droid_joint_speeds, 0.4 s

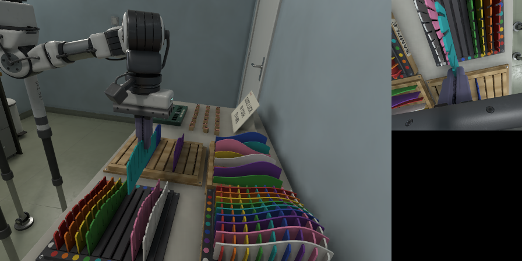R joints -9 105 87 75 76 96 23, 756 -298 159, 0 1 -100, -100 1 0, 2. Torso joints 567. Base. Camera 885 -706 397, -4 90 -43, 99 9 10

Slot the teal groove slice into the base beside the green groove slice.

[0.24, -0.14, 0.14, 0.05, 0.10, -0.17, -0.25, 1.00, 0.000, 0.000, 0.000, 0.000]
